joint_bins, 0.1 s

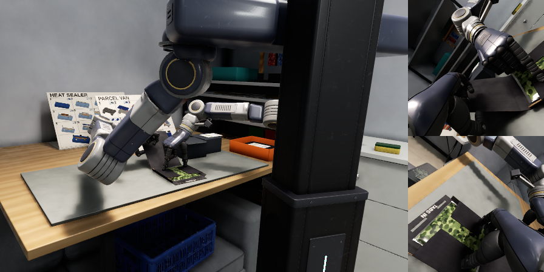R joints -6 66 -72 50 95 -69 -66, 463 157 34, 0 2 -100, -37 93 2, 55, tips 16 -1 126, 14 93 127, 6 44 64, -9 41 57, -21 41 52. L joints 62 45 -61 70 105 -67 -90, 566 241 73, 41 -39 -82, -29 80 -52, 26, tips 17 -19 106, 16 -75 108, 6 -43 74, -10 -40 66, -21 -39 60. Torso joints 622. Base. Camera -546 366 363, 93 -30 -20, -30 -95 4

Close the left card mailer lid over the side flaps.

128 128 128 128 128 128 128 106 127 127 127 128 128 128 128 128 128 128 128 128 128 128 128 132 123 130 132 130 126 121 62 128 128 128 128 128 128 128 128 128 128 128 128 128 128 128 128 128 128 128
